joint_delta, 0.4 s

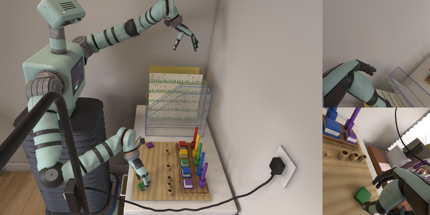R joints 13 47 -20 118 52 -127 131, 418 -374 47, 2 -4 -100, 56 -83 4, 42, tips 13 12 104, 20 66 105, 6 67 105. L joints 113 31 -55 58 106 -117 87, 601 36 489, 0 0 -100, -100 0 0, 81, tips 13 10 103, 18 -89 104, 3 -90 105. Torso joints 273. Camera 444 -965 799, 5 84 -54, 100 -3 5

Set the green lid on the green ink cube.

R494500474471455558487489t500506500i500494500m500495500
